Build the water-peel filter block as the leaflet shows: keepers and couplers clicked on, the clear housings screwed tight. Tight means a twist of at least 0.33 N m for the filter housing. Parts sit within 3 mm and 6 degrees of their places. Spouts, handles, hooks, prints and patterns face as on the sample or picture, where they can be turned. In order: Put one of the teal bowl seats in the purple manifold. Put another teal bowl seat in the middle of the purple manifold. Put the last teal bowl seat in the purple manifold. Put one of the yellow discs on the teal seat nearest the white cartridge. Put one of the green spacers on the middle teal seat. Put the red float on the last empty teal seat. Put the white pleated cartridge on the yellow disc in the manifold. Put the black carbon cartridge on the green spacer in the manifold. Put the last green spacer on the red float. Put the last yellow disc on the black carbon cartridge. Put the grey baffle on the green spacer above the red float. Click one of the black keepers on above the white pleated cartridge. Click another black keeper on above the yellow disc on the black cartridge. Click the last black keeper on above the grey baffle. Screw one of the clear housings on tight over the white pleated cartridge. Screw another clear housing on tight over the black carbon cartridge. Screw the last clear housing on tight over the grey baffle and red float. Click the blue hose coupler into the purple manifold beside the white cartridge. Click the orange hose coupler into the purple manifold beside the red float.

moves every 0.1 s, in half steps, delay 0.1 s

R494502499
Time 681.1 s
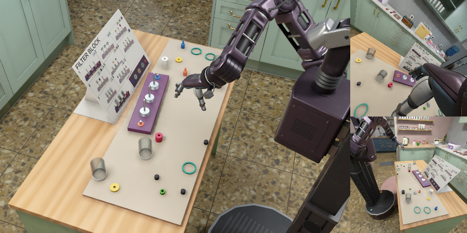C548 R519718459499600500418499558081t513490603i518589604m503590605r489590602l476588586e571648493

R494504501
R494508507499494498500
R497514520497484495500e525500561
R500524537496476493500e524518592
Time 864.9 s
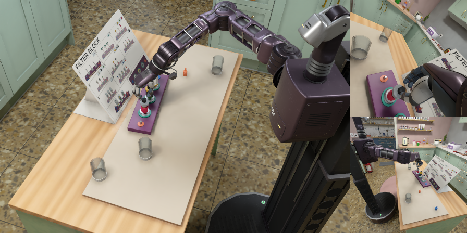C548 R480764510500600500406500467021t513522604i521556606m505555605r492534554l482534548e550703553

hold
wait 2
R497508497l501499501
R497516497
R497522497
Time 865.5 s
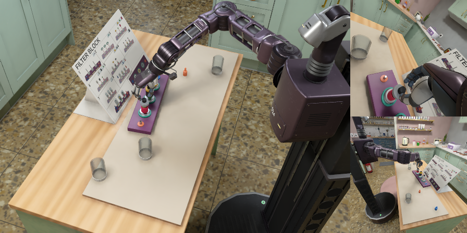C548 R480765511500600500406500467025t513520604i520558605m505558605r492534555l482533550e550703553

R499522496
R499516496
R499510498
hold
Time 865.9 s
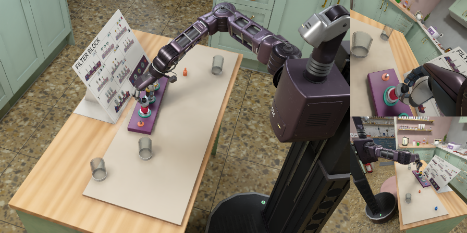C548 R480768510500600500406500467025t513520604i520558605m505558605r492534555l482533550e550704553

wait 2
Rt500505500i500494500m500496500
hold
Ri500494500m500496500
Rt500504500i500494500m500496500
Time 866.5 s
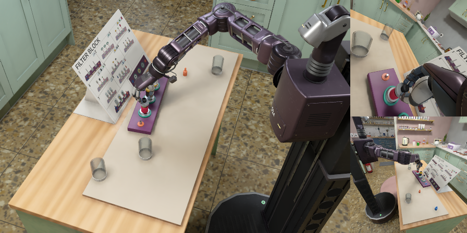C548 R480768511500600500406500467018t513524604i520554606m505555605r492534555l482533550e550705553

Rt500504500i500499499m500496500
Ri500499499m500496500
Rt499500500i500498499m500499500
Rt500506498i499493499m500498499
Rt501511496i498491498m500496497r500500497l500500498
Rm500495498
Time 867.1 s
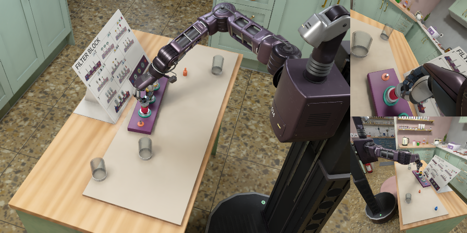C548 R480768511500600500406500467011t513527604i520551606m505551605r492534555l482533550e550705553

R499502496t501511497i499492498m500495498l501500498
R497500497i499491497r500500498l501500498
R497498497t501511497r500500498
Rt501512496m500495498r500500498l500500498
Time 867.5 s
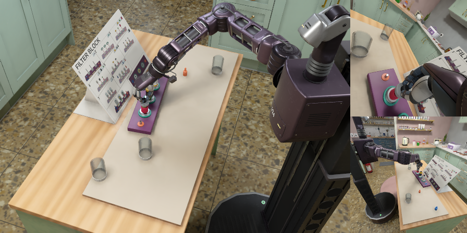C548 R479768511500600500406500467010t513528604i521550606m505550605r492534552l483533547e550705553

Rt501513495r500500498l500500498
Rt501515495i498491497m500494497r500500498
Rt501516494m500493497r500500498l500500498
Rr500501498l500501498
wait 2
R499502496t501508498i499495499m499497499
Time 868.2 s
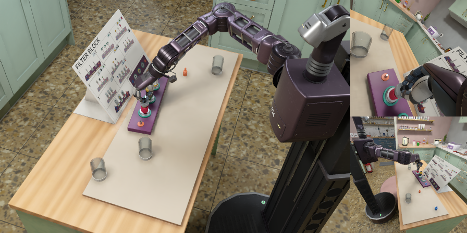C548 R479768511500600500406500467010t513528604i521550606m506550605r492535548l482534543e550704553

Rt500499500i500499500m500499500r500499501l500499501
Rt500498500i500502500m500502500
R499500496t500496500i500504500m501504500
R500496484t500490500i500512499m500511500r500500501l500500501
R499492469t500478500i500523499m500524499r500500503l500500502
R499494451t500480500i499522499m500521500r500499503l500499503
